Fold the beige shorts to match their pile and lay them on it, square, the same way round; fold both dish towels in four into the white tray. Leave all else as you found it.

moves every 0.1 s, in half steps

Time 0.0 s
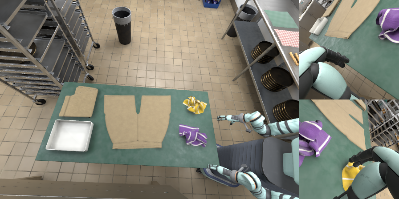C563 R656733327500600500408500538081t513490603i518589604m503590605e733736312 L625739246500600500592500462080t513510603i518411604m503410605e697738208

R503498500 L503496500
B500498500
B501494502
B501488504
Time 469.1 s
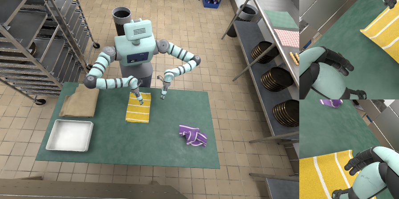C563 R495757378509599504540500408041t513513604i518566605m503566606e410694381 L542757391490599500506501600040t513487604i518435605m503434605e610712456

R490496520498508499500 L505498496500488500500
R497498508 L501496498500496500500
hold
hold
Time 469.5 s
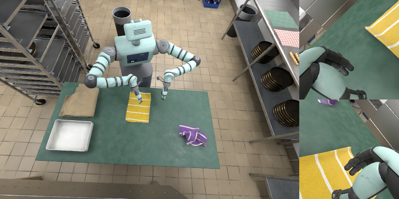C563 R493757381510599503537499407041t513513604i518566605m503566606e411693381 L543757390490599500500500600040t513487604i518435605m503434605e610712455

B500500499
B497502490
B493505473
L498496506 B489509456
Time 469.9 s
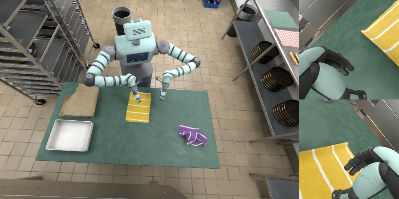C563 R488757382510599503532500405041t513513604i518566605m503566606e407693386 L538757389490599501506500600040t513487604i518435605m503434605e609712451

R498494506500500500500 B487512445
B485512440
B486511443
B488510452
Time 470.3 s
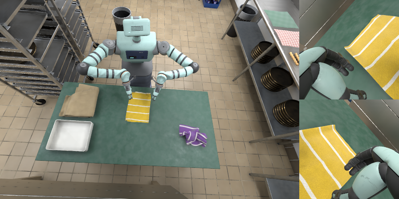C563 R472757390510599501515500401041t513513604i518566605m503566606e394693407 L522757388490600502523500597040t513487604i518435605m503434605e603712437

R498500499 B492507467
B496503484
hold
hold
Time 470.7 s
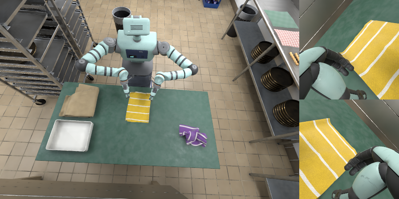C563 R469757392510599501510500401041t513513604i518566605m503566606e389693415 L519757387490599503527500596040t513487604i518435605m503434605e601713431

hold
hold
R503502492500502500500t500498500i500502500m500502500 L496502492500498500500t500502500i500498500m500498500
R506508477 L491508479
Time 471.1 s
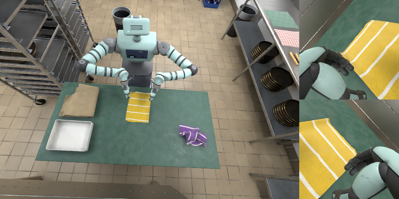C563 R469758390510599501510500400042t513512604i518566605m503567606e390693414 L518758386490599503527500596042t513488605i518434605m503433605e600713431

R507516466500504497500 L489514470499496502500
R508520461500506497500 L489520467500494503500
R508524464498506499500 L489524467502494501500
R509528467498506499500 L488528469499494502500
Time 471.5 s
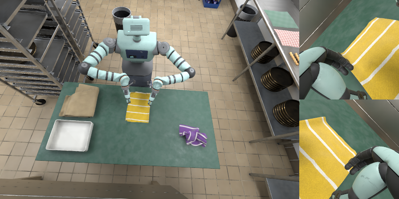C563 R471763381511599501506500400044t513511604i518567605m503568606e393698412 L516763378489599503523499597044t513489604i518433605m503432605e596717427

R507532473500506497500 L490532473499494502500
R506534477498504499500 L491536479499494502500
R504538481500504500500 L493536483
R503538485500504500500 L495536487498496499500
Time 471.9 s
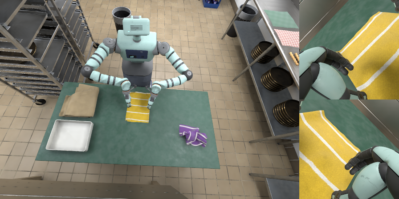C563 R473772376512599501502501400044t513511604i518567605m503568606e396704410 L514772373488599502519500598044t513489604i518433605m503432605e593724425

R504534491498504499500 L494534491500496500500
R502528497 L495526497500496500500
R501514498 L497514500
L499502502
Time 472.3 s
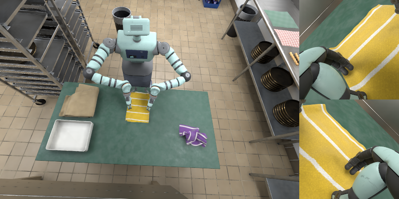C563 R473777375512599500501500400044t513511604i518567605m503568606e397709410 L513777372488599502517500599044t513489604i518433605m503432605e591728425

hold
hold
R499498502500502500500 L499498502
R499500502 L499500502
R499502502 L499500502
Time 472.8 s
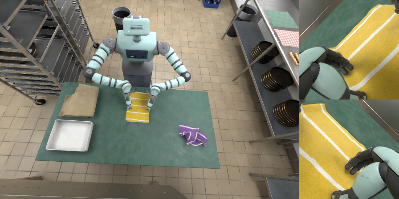C563 R473778375512599500500500400044t513511604i518567605m503568606e398710410 L513777372488599502517500599044t513489604i518433605m503432605e591728425

R499502502 L499500502
R499502502 L500502503
L500502503
R500500503 L499500502
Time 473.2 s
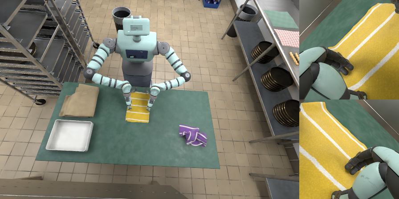C563 R473779374512599500500500400044t513511604i518567605m503568606e398710410 L513778372488599502517500599044t513489604i518433605m503432605e591729425

R500502503 L499502502
R499502502
R498502503 L499502502
hold
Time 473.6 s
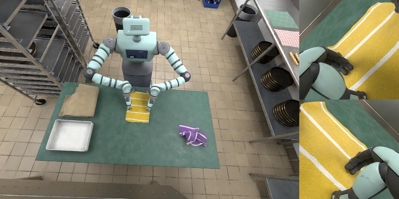C563 R473779375512599499500499400044t513511604i518567605m503568605e398711410 L513779372488599502517500599044t513489604i518433605m503432605e590729425

Lm501500501
R499502502
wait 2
R499502502500500500500t500506500i500495500m500495500 L499500502499500502500t500495500i500505500m500505500
R500502500497500500500 L498502499496500502500
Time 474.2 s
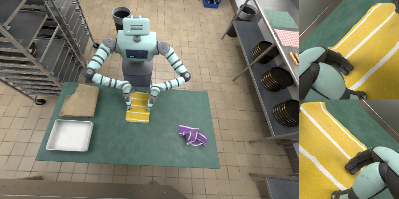C563 R473779374512599499500499400043t513511604i518567605m503567605e398711410 L513779372488599501517501599043t513489605i518433605m504433605e590730425

R500502497496500499500i500495500 L500502497496500499500t500495500i500505500m500505500
R500502497t500505500i500495500m500495500 L500500497t500495500i500505500m500505500
R499502494i500495500m500496500 L499502494497500500500i500505500m500505500
R499504494497500500500t500504500i500495500m500496500 L497502493t500496500i500505500m500505500
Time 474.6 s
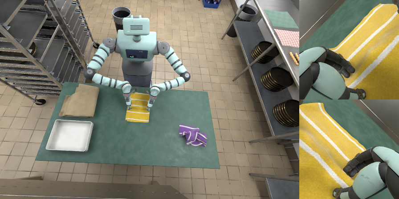C563 R473779373513599497500497400031t513516605i518559605m504561605e398711410 L513779371488599499517503598031t513485605i518441605m504440605e590730426

R499504494t500505500i500495500m500496500 L499502494t500495500i500505500m500505500
R499504494i500495500m500496501 L499502494497500500500t500495500i500505500m500505500
R499502494497500500500t500505500i500495500m500496500 L499502494t500495500i500505500m500505500
R499504494496500499500t500505500i500495500m500496500 L499502494496500499500t500495500i500505500m500505500
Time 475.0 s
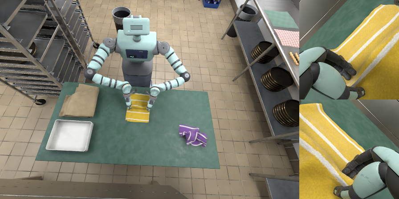C563 R473779372512599496500496400024t513519605i518554605m504556605e398712410 L513779369487599498517504598023t513482605i518446605m504445605e590731425

R499504494496500499500t499505500i500495500m500495500 L499502494494500501500t499495500i500505500m500505500
R499504494494500501500t499506500i500495500 L499502494t499494500i500505500m500505500
R499504494t499506500i500495500m500495500 L500502493496500499500t499494500i500505500m500505500
R499504494497500500500t500506500i500494500m500495500 L500504493494500501500t499494500i500505500m500505500
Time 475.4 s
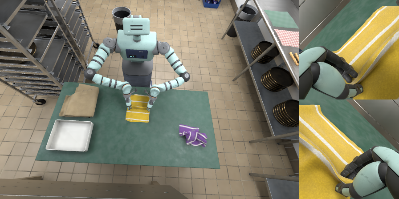C563 R473779371512599493500493400013t513524605i518549606m504551605e398712410 L513779368487599495517507598012t513476605i518451605m504451605e590731425

R500502497496500499500t500506500i500494500m500495500 L498504496t500494500i500506500m500505500
Rt500506500i500494500m500495500 L498502499t500494500i500506500m500505500
R500504500t500506500i500493499m500495500 L498502499498500499500t500498500i500507499m500506500
Rt500502500i500493498m500494500 L500504500t500498499i500507498m500507499
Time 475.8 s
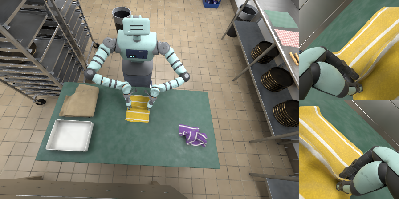C563 R473779370513599491500491400005t513528606i518544606m504547606e398713410 L512779367487599493517509598006t513475606i518457606m504455607e590732425

R500504500t500502499m500493499 L500504500m500507499
R500504500m500493499 Lt500490498m500503498
Rt500513497i498494498m500496498 Lt501482495i498508496m500504496
R499502502t501520494i498490496m500495497 L500502503t502475492i498512495m500506496
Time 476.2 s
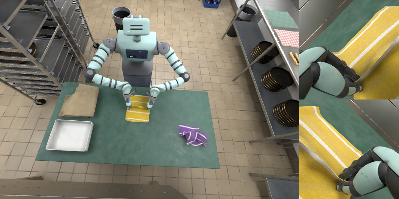C563 R473779370512599491500491400003t513528605i518542605m503544606e398713410 L512779367487599493517509598002t513473605i518459605m503457606e590732425

Rt502526491i498486494m501494496 Lt502475491i498513494m500508496
Rm501493496
R500502503
hold
Ri500485493 Li499514493
hold
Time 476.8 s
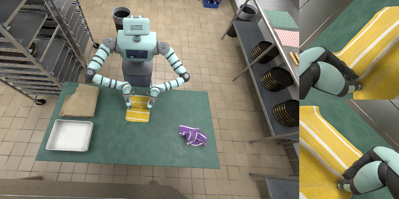C563 R473779370513599491500491400000t513530605i516542605m504543605e398713410 L512779367487599493517509598000t513471605i517459605m502458605e590732426

R499498502 L502498501
R499492502 L502492501
R500484503 L500486503
R500478503 L500478503
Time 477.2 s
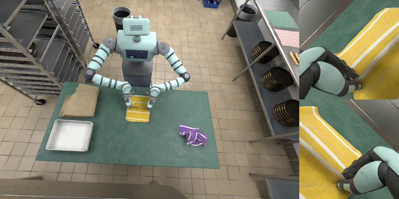C563 R473777370512599491500491400000t514530605i518542606m504543606e398712410 L512778367487599494517509598000t514471605i518458605m502459605e590731425

R498476503502500501500 L500474503
R498476503i498485493 L500474503
R499478502 L499478502
R499480502 L499482502502500501500
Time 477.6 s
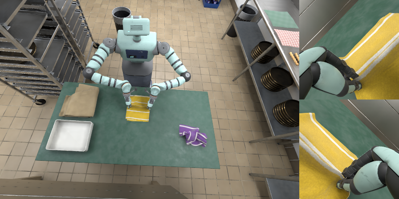C563 R473773370512599492500492400000t514530605i519542606m504543606e397709410 L513773367487599493517509598000t514471605i518458605m503459605e591728425

R499486502 L499486502
hold
hold
hold
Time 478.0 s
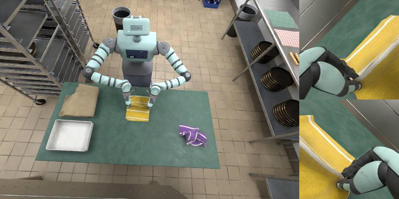C563 R473771370512599492500492400000t514530605i519542606m504543606e397708410 L513771367486599494517508598000t514471605i518458605m503459605e591727425

R500486503 L500486503498500499500
R500472503497498500500 L500472503
R499464502 L499464502497498500500
R496462502 L499460502
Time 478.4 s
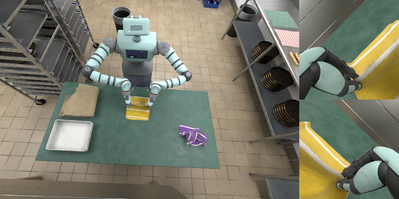C563 R473766370512599491501491400000t514530605i519542606m504543606e396705410 L513766367486599492516510598000t514471605i518458605m503459605e591725424

R496458502497500500500 L498458503497500500500
R497454500496498499500e495470504 L496454502497500500500
R496450502496498499500 L496450502496498499500
R496448502496498499500 L496448502496498499500
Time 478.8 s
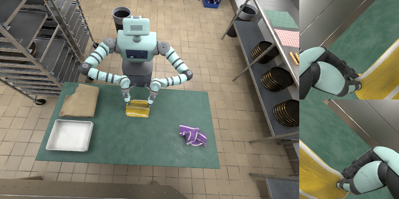C563 R472756370512598488502487401000t514530605i519542606m504543606e395698411 L512756367487599490515513598000t514471605i518458605m503459605e591720423

R494448501496498499500 L493446503496498502500
R493448500496498499500 L493446503494498501500
R490446497494498501500 L490448500493498500500
R487448498493496500500 L486448500494496501500
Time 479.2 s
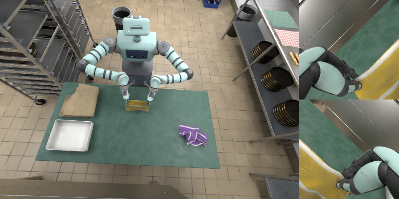C563 R471746369512598485503484401000t514530605i519542606m504543606e392692413 L511746367486598486514516598000t514471605i518458605m503459605e590715421

R483450496493496500500 L483450500494496501500
R480452493493496500500 L481452499493496500500
R479454492493496500500 L480454498492496501500
R479456492493496500500 L478456497492496501500
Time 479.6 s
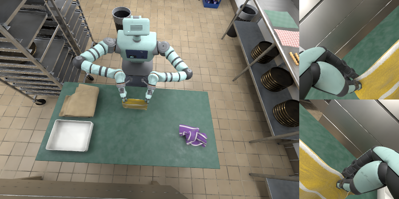C563 R467736367513597480507479402000t514530605i519542606m504543606e387688417 L507736366486597480511521597000t514471605i518458605m502459605e587710418

R479462492 L478460497
R480466493496498499500 L480466498494498501500
R482470494494498498500 L482470497494498501500
R485476494494498501500 L486476500496498499500
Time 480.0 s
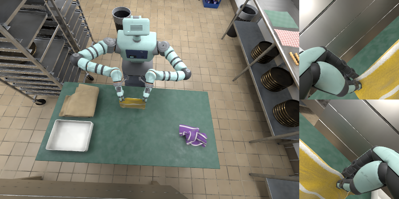C563 R462728365514596476508475404000t514530605i519542606m504543606e383686421 L502728364486596476509526596000t514471605i518458605m502459605e582706415

R491484499497498500500 L492486501497498500500
hold
hold
hold
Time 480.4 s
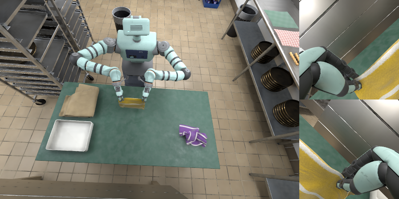C563 R461727364515596475509474404000t514530605i519542606m504543606e381685422 L501727364486596475508526596000t514471605i518458605m502459605e581706415

hold
L500496503
hold
hold
hold
